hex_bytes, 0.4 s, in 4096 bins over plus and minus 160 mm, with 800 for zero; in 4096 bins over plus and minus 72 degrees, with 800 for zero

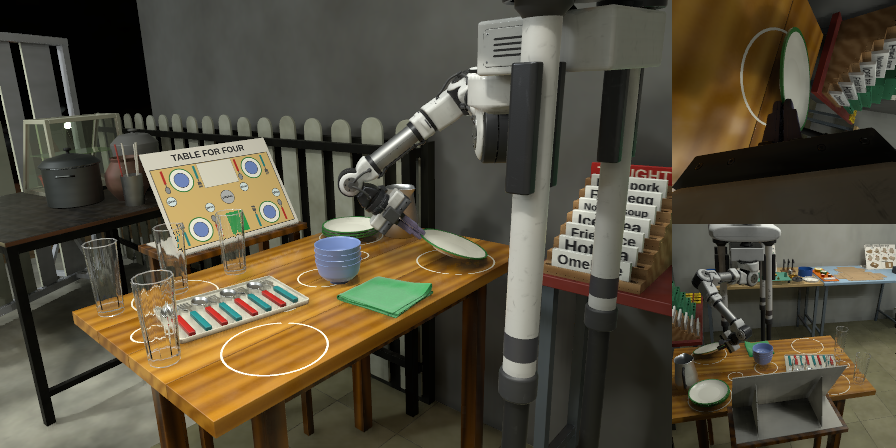R 196 396 1309, 77 64 -1, 64 -77 -1, 2. Base. Camera 1216, -1 27 96, 100 5 0

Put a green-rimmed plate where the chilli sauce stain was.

7FA65E9627E07F77FFFFF800800800
